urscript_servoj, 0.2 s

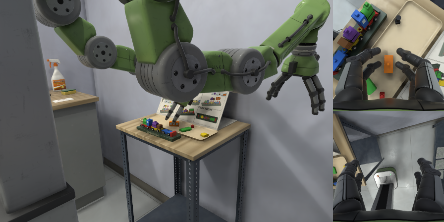R joints 13 12 62 47 126 150 -150, 592 -289 205, 14 9 -99, -19 -97 -12, 126, tips 18 -74 147, 18 74 147, -18 74 147, -18 -74 147. L joints -6 38 25 21 109 130 -8, 576 240 46, -29 42 -86, 83 56 0, 34, tips 18 25 147, 18 -25 147, -18 -25 147, -18 25 146. Torso joints 773. Base. Camera -179 -492 389, 67 68 -28, 70 -71 -4
servoj([0.2350, 0.2031, 1.0814, 0.8144, 2.1968, 2.6150, -2.6214]) # right
rq_move(0) # right
set_thumb([0.018, -0.074, 0.147]) # right
set_index([0.018, 0.074, 0.147]) # right
set_middle([-0.018, 0.074, 0.147]) # right
set_ring([-0.018, -0.074, 0.147]) # right
servoj([-0.1097, 0.6590, 0.4403, 0.3665, 1.9088, 2.2768, -0.1437]) # left
rq_move(186) # left
set_thumb([0.018, 0.025, 0.147]) # left
set_index([0.018, -0.025, 0.147]) # left
set_middle([-0.018, -0.025, 0.147]) # left
set_ring([-0.018, 0.025, 0.146]) # left
set_torso([0.773])
set_base([0.000, 0.000, 0.0000])

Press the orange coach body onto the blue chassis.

servoj([-0.1088, 0.6776, 0.3890, 0.3779, 1.9334, 2.2407, -0.1130]) # left
set_ring([-0.018, 0.025, 0.147]) # left
set_base([0.000, 0.000, -0.0002])
